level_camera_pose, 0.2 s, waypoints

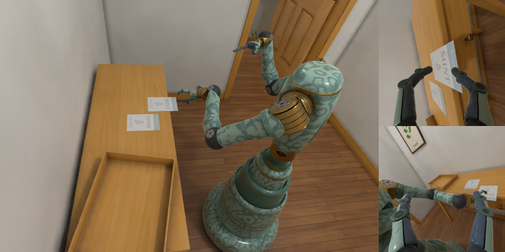R 297 493 934, -67 7 -74, -67 36 65, 83, tips 0 -50 96, 0 49 97. L 46 738 886, -82 50 29, 47 87 -17, 26, tips 0 19 96, 0 -18 97. Camera 779, 9 72 69, 99 -12 0
R574623483433507426433536565083t500500500i500500500 L511685472418550529547587483026t500500500i500500500

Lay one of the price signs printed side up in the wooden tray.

L515688472411537526535593489026
